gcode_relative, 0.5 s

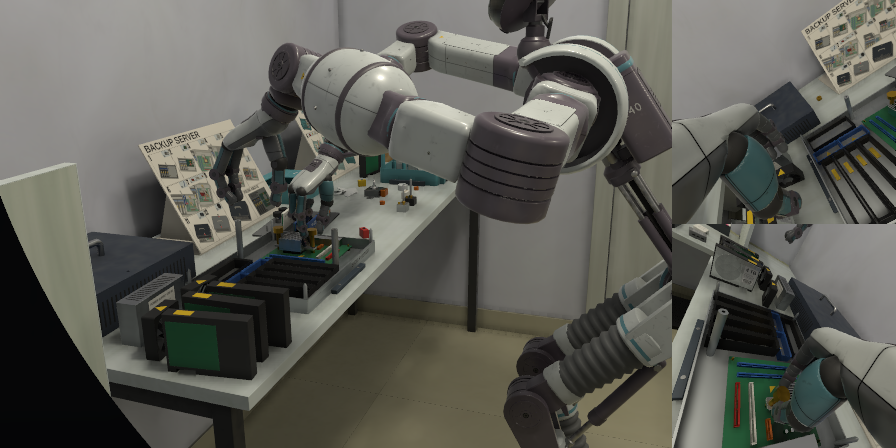R 630 146 854, 3 5 -100, 51 86 6, 11, tips 21 35 154, 24 79 156, 9 55 88. L 591 459 1016, 1 0 -100, -100 1 -1, 63, tips 22 -17 153, 30 -99 154, 6 -100 154. Base. Camera -33 1528 1325, 38 -88 -29, -92 -39 -4

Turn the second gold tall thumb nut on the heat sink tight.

T1 G91 G1 X0.0 Y0.0 Z0.0 A0.0 B0.0 C0.0 S3.3
T1 M100 (thumb) -19.2 9.2 0.0
T1 M100 (index) 18.0 -7.9 0.2
